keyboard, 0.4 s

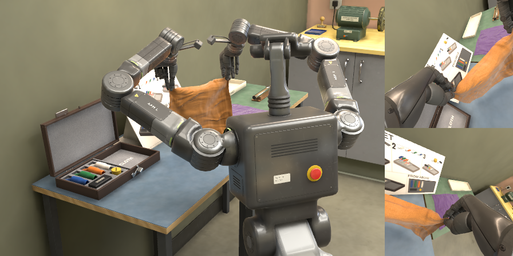R 119 590 1984, 1 100 0, -26 0 97, 0, tips 15 41 123, 22 52 126, 4 46 125, -12 47 122, -28 49 109. L -94 591 1875, 1 100 0, 26 0 -96, 0, tips 15 -39 125, 25 -49 125, 5 -45 123, -10 -43 56, -22 -42 51. Base. Camera 862, -1 37 93, 100 2 0

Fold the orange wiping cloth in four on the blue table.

R> a35 r4 w23 q16 L> d5 r4 s28 q15
